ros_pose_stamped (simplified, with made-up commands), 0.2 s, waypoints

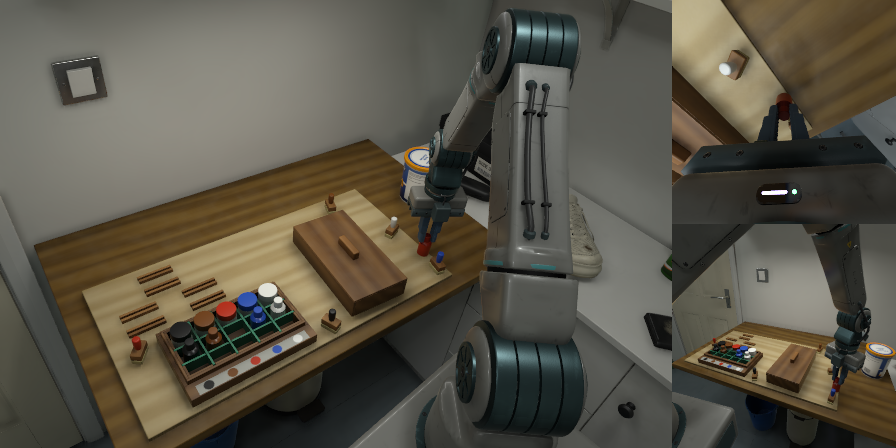R 424 -361 63, 0 0 -100, -59 -81 0, 15. Base. Camera -8 389 787, 52 -55 -65, -67 -74 9
pose: {position: {x: 0.4242, y: -0.3610, z: 0.0627}, orientation: {x: -0.950, y: 0.312, z: -0.001, w: 0.001}}
gripper: {position: 0.0151}
base: {forward: 0.0000, left: 0.0000, turn_left: 0.000}

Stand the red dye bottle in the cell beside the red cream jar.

pose: {position: {x: 0.4241, y: -0.3606, z: 0.0635}, orientation: {x: -0.950, y: 0.312, z: -0.002, w: 0.001}}
gripper: {position: 0.0119}
